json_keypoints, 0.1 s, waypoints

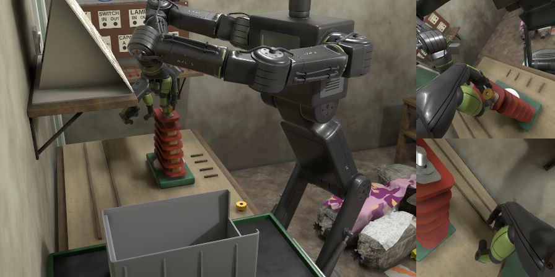R 475 -219 119, 0 -1 -100, 100 0 0, 23, tips 17 20 106, 17 73 107, 6 44 74, -10 40 66, -22 39 59. L 475 -45 219, 0 -1 -100, 76 65 -1, 18, tips 15 -29 124, 24 -63 125, 5 -61 124, -10 -43 56, -22 -42 51. Base. Camera 1093 956 630, -55 -73 -40, -80 61 -1
{"right": {"points": [474.1, -217.7, 238.6, 453.2, -218.7, 118.5, 495.9, -218.7, 118.7], "thumb": [16.6, 20.4, 106.0], "index": [16.6, 72.6, 107.3], "middle": [6.3, 43.5, 74.1], "ring": [-10.2, 40.0, 66.0], "little": [-21.5, 39.4, 59.5]}, "left": {"points": [475.4, -44.4, 338.7, 489.3, -32.8, 218.6, 460.5, -57.3, 218.8], "thumb": [14.5, -29.5, 124.1], "index": [24.3, -63.2, 125.5], "middle": [5.5, -61.4, 124.3], "ring": [-9.9, -43.1, 55.7], "little": [-21.9, -42.0, 50.6]}, "base": [0.0, 0.0, 0.000]}

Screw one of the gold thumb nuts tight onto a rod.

{"right": {"points": [474.8, -217.9, 238.1, 453.4, -218.7, 118.1, 496.6, -219.0, 118.1], "thumb": [16.3, 20.3, 106.0], "index": [16.8, 72.9, 107.1], "middle": [6.3, 43.5, 73.5], "ring": [-10.3, 39.9, 65.9], "little": [-20.8, 38.0, 57.9]}, "left": {"points": [475.7, -43.9, 338.3, 485.1, -38.6, 218.3, 465.0, -49.9, 218.4], "thumb": [16.8, -46.3, 119.1], "index": [22.5, -52.6, 121.8], "middle": [5.4, -56.8, 122.7], "ring": [-10.0, -43.3, 55.6], "little": [-21.5, -42.0, 50.5]}, "base": [0.0, -0.4, 0.001]}
